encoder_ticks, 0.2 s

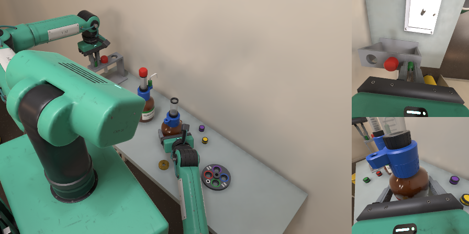R joints 25 -5 -57 89 -150 37 -11, 505 298 863, 35 87 -34, 93 -37 0, 89. L joints 68 96 -78 83 -87 80 -96, 403 761 947, 0 1 -100, -99 -14 -1, 15. Torso joints 643. Base. Camera 16 -303 1768, 44 53 -73, 80 -59 6
2338,1992,1394,3061,346,2466,1922,89,2826,3143,1161,2987,1057,2962,957,15,643,0,0,2048

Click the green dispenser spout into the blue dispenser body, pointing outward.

2338,1991,1394,3060,345,2468,1923,79,2827,3144,1165,2988,1056,2967,958,0,643,0,0,2048
